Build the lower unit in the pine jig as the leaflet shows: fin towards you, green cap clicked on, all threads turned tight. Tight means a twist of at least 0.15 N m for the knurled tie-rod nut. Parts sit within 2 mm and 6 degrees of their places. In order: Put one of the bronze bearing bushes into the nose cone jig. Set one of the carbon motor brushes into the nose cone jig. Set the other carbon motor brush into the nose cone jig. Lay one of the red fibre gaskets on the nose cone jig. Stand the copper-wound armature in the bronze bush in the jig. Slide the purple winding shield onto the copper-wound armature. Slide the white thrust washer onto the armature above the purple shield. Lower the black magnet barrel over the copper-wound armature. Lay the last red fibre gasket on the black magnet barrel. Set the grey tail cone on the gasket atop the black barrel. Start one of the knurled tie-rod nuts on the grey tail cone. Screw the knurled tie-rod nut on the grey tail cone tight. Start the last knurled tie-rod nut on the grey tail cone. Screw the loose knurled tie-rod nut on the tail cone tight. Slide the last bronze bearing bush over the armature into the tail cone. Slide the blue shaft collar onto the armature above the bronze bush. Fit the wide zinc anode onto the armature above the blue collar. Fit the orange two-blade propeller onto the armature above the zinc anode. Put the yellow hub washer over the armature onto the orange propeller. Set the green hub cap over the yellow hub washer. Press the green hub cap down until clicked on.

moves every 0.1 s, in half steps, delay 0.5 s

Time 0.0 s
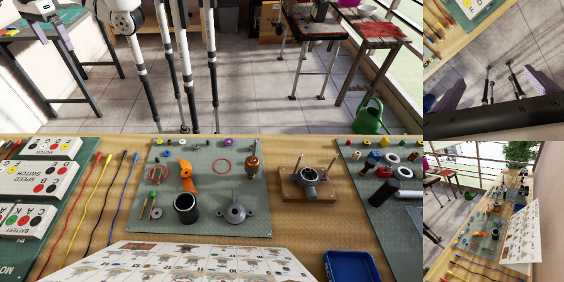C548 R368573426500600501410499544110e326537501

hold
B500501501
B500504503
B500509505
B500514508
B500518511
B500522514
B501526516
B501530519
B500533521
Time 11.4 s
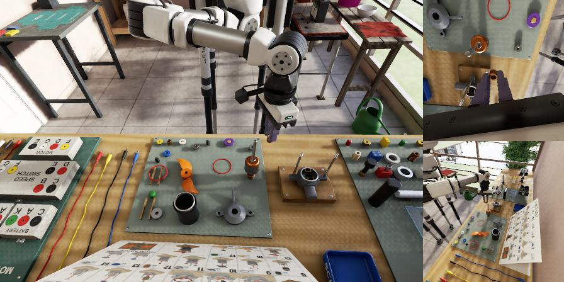C548 R531610355500600500480500598015e455547402

R536478479500538500500
R534484480500538500500e532504474
R532488480500538500500e527520471
R530494481500538500500
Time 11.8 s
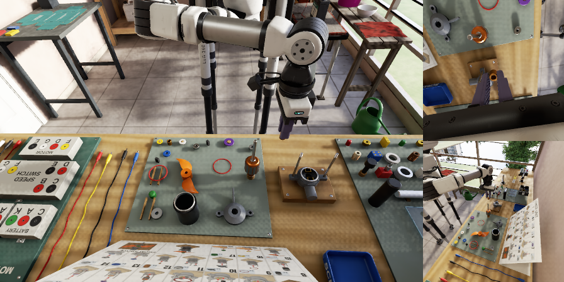C548 R537604351500600500508500600015e461546396

R527496484500538500500
R523500485498538501500
R523512485498534501500
R528546482500522500500
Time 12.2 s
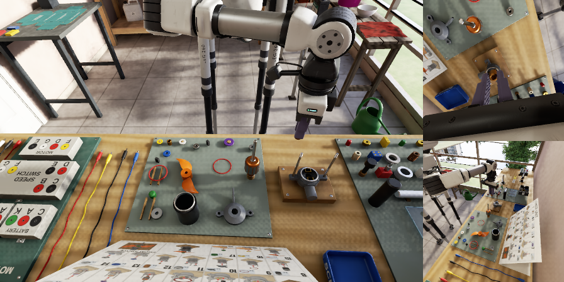C548 R545599346500600500536500593015e468546390

R532580480
R523600487
R509602495
R500584500
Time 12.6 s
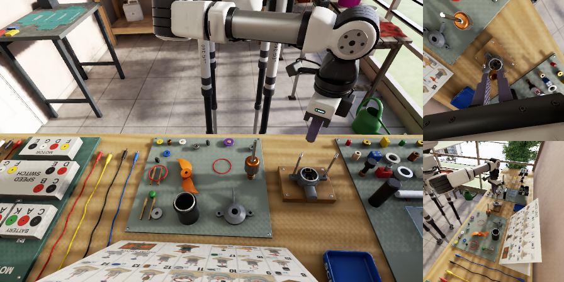C548 R551599343499600500561501579015e474545387

R500558500
R500530500
hold
hold
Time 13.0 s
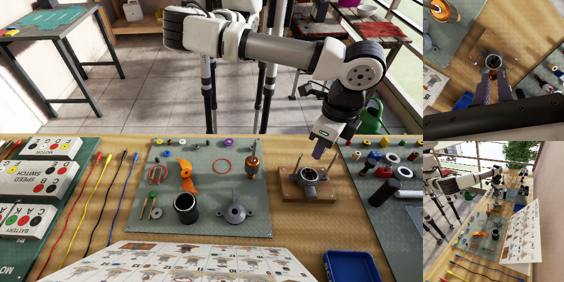C548 R556616339499600500566501575015e478553382

hold
R500500500
R500504500
R499508498
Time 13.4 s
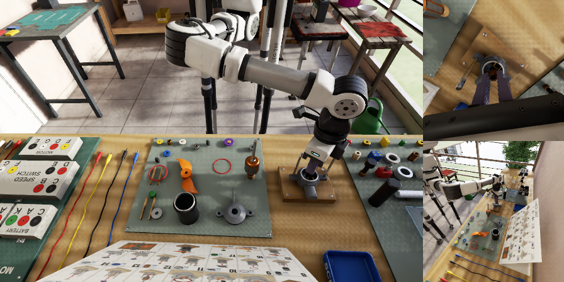C548 R556627339499600500566501575015e478557381

R499510498
R500510500
R500510500
R500510500
R500510500
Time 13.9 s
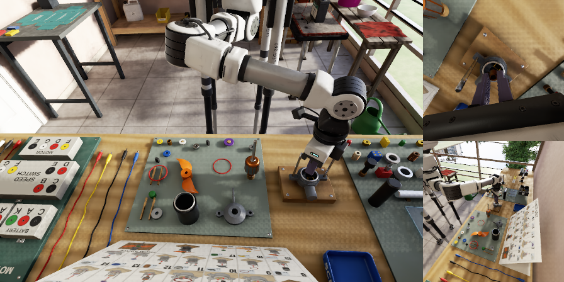C548 R556628339499600500566501575015e478558381

R500510500
hold
hold
hold
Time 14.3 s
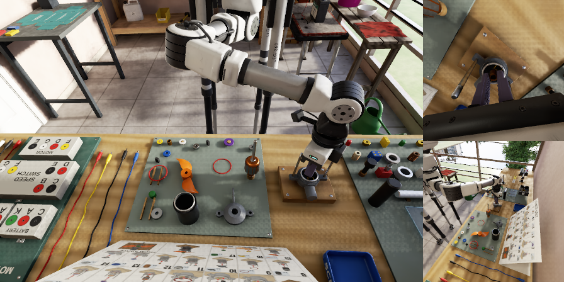C548 R556630339499600500566501575015e478559381

R500500500500500500510
R500500500500500500508
hold
hold
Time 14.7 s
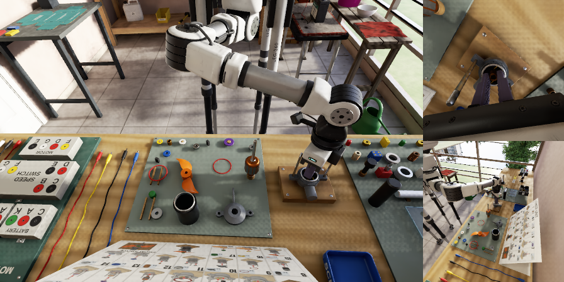C548 R556631339499600500566501575015e478559381

R500486500
R500462500
R498430501
R499404502
R490394507
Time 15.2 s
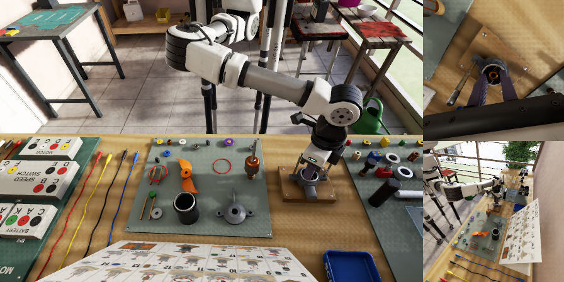C548 R556631339499600500566501575023e478559381

R473396516
R448420529500504500500
R423454545502510499500
R407490554502514499500
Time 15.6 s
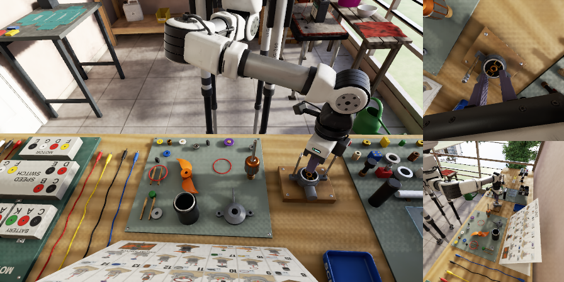C548 R555618339499600500566501575023e477553383

R404514557500514500500
R406528556500512500500
R405534554502512499500
R405534554502512499500
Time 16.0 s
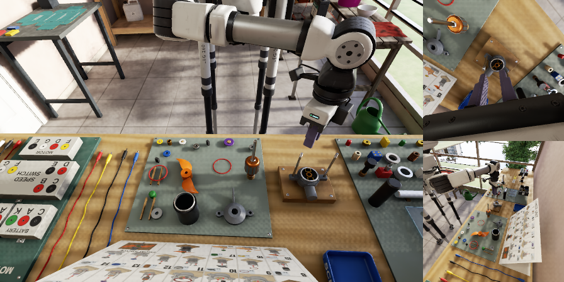C548 R545601345500600500568501573023e468544391

R404534557502512501500
R404534557501512502500e438524595
R405534554500512500500
R407536554502512499500
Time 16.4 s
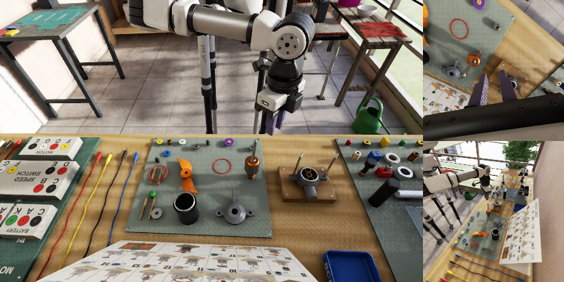C548 R525605357500600499575500566023e450545408

R409544553502512501500
R418558548501510502500
R432574540500508500500
R452576528
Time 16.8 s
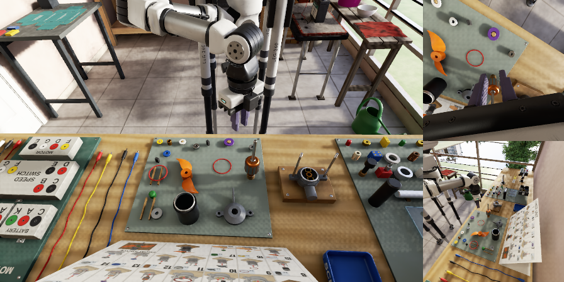C548 R504613370500600500581500559023e436550429

R475566513
R491544505501500502500
R498520501
hold
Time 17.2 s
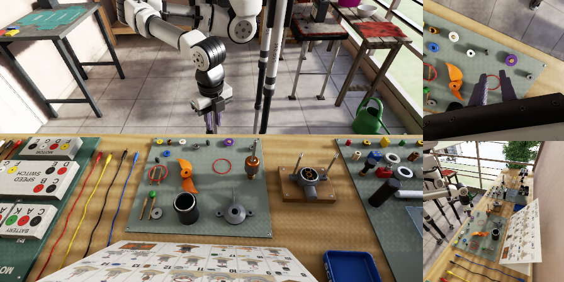C548 R487625380500600500585500553023e429557448

hold
R502518499500494500500
R504536499500488500500
R504540499
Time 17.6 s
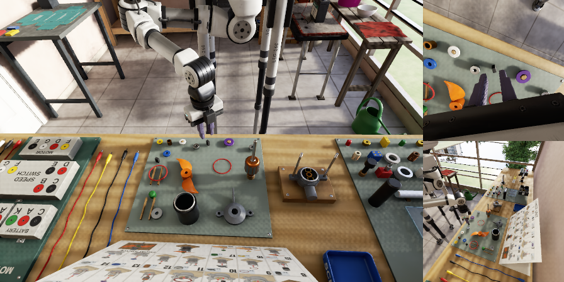C548 R484635382500600500585500553023e428562451

R500532500
R500516500
R500504500
hold
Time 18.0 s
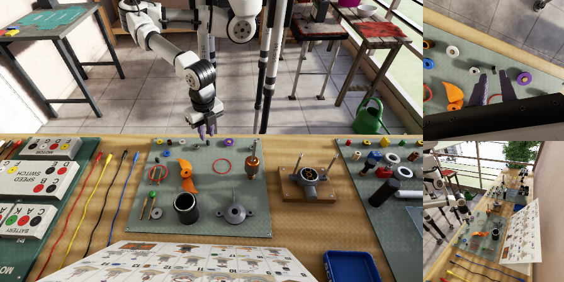C548 R484639382500600501583500556023e428564450

R500500500500500500484
hold
hold
hold
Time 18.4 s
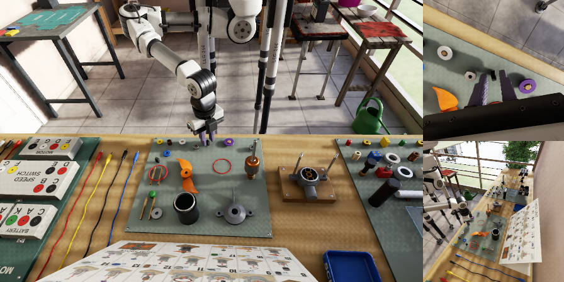C548 R484643382500600500582500557023e428566449

hold
hold
hold
R500500500500500500497
hold
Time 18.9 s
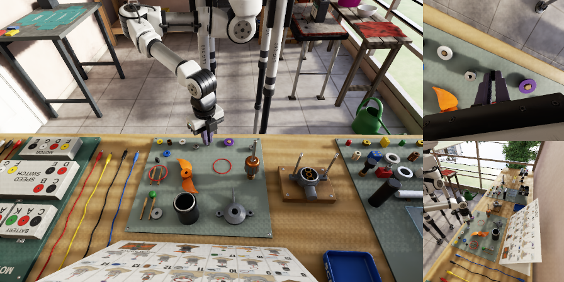C548 R484643382500600501582500557008e428566449

hold
R501476498
R507448494
R523426487500496500500
R541416476500492500500
R558422463500480500500
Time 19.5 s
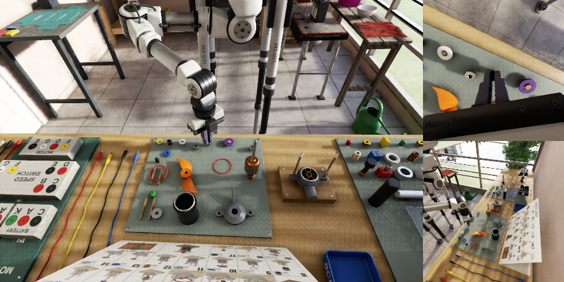C548 R484643382500600500582500557007e428566449

R570434455500468500500
R579446450500466500500e531484406
R585452447500466500500
R587456446500468500500
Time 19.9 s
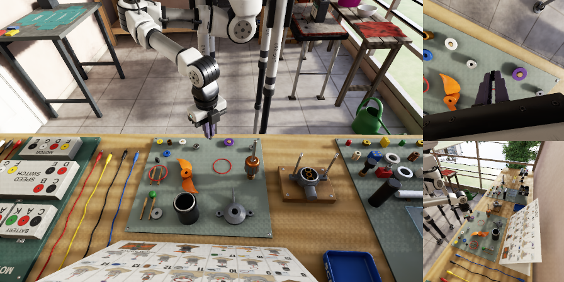C548 R489629379500600500581500559007e430558445

R587456446500468500500
R588458444500468500500
R588458444500468500500
R586458444499468498500
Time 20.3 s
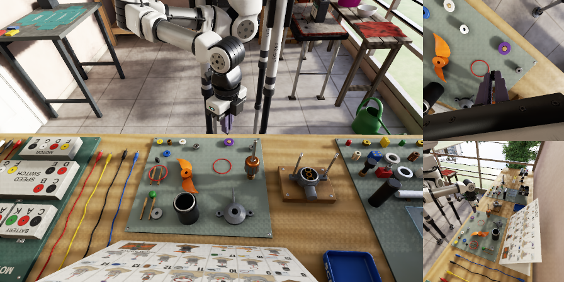C548 R505616368499600500564500577007e437554426

R587458446499468498500
R586460444498468501500
R586466444498466501500
R579486450498466501500
